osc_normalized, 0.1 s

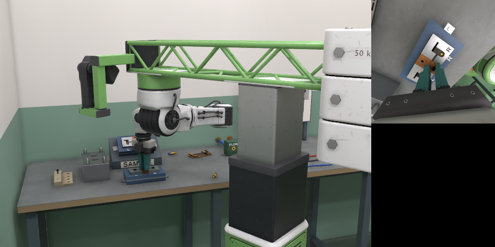R 650 -198 883, 0 0 -100, -97 -24 0, 16. Base. Camera -636 894 1455, 67 -71 -22, -73 -69 -1

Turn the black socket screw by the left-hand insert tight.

[0.004, 0.001, -0.002, -0.003, 0.000, 0.339, 0.67, 0.000, 0.000, 0.000]
